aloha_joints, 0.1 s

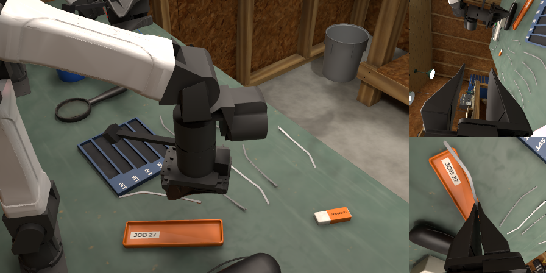R joints -16 1 114 66 84 17, 286 -334 879, 2 10 -99, 54 84 10, 3. L joints 9 10 144 -75 15 100, 330 79 991, 9 -99 5, 1 -5 -100, 40. Camera 168 -777 1402, 28 70 -66, 92 -40 -3
[0.160, 0.183, 2.507, -1.303, 0.259, 1.743, 0.53, -0.281, 0.009, 1.992, 1.145, 1.466, 0.290, 0.04]

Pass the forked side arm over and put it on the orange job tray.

[0.160, 0.183, 2.507, -1.303, 0.259, 1.743, 0.53, -0.283, 0.032, 2.020, 1.109, 1.522, 0.289, 0.00]
